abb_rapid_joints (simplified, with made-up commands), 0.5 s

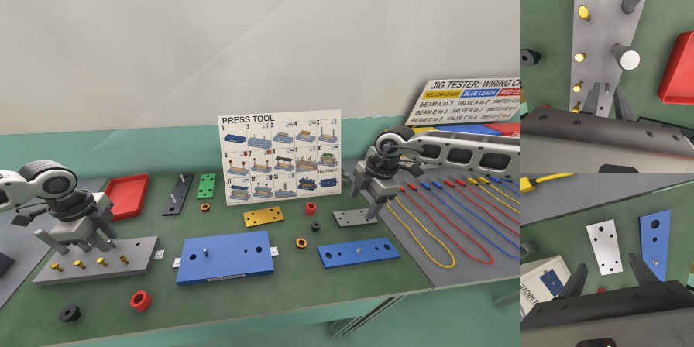R joints 94 63 -106 96 -90 77 -59, 450 -345 76, 0 0 -100, -100 -3 0, 74. L joints 94 68 -111 102 88 -73 -55, 416 355 54, 0 0 -100, 100 2 0, 26. Torso joints 342. Base. Camera 126 -9 477, 78 -8 -62, -10 -99 0
T_ROB_R: MoveAbsJ [93.7,63.1,-106.4,96.0,-89.8,76.6,-58.8], v10, fine, tool0;
T_ROB_R: g_MoveTo 74.0;
T_ROB_L: MoveAbsJ [94.1,68.5,-111.0,102.5,87.7,-73.1,-54.9], v10, fine, tool0;
T_ROB_L: g_MoveTo 25.6;
Set_torso [342.3];
Set_base [0.0,0.0,0.0];

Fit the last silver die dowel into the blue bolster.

T_ROB_L: MoveAbsJ [93.2,68.1,-111.1,101.9,87.2,-72.1,-54.9], v20, fine, tool0;
T_ROB_L: g_MoveTo 0.0;
Set_base [-0.2,0.0,0.0];
